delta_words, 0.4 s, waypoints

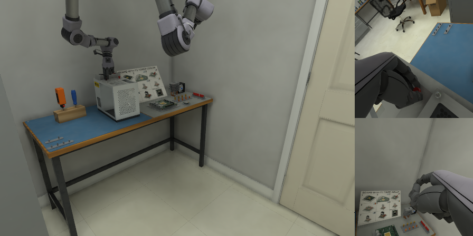R 33 22 1319, -43 79 43, 2 -47 88, 0, tips 33 78 95, 26 110 121, 5 40 64, -11 38 58, -27 36 55. L -495 329 1522, -10 99 14, -27 -16 95, 6, tips 16 -35 125, 21 -58 125, 5 -54 124, -12 -43 55, -28 -40 51. Base. Camera 1353, 0 38 92, 100 -1 0

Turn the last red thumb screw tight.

R right 0t500500500i500500500m500500500r500500500l500499501 L left 1 near 2 tipleft 1 open 2t500501500i500499500m500499500r500500500l500500500 B500500500
